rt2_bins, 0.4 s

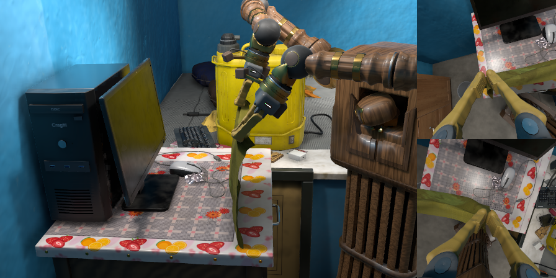R 378 -300 281, 27 -25 -93, -68 -73 0, 1. L 555 -105 282, 45 -42 -79, -68 -74 0, 1. Camera 1169 595 645, -56 -74 -37, -79 61 -4

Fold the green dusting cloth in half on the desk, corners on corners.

0 95 160 139 131 132 124 255 96 157 139 131 130 132 255
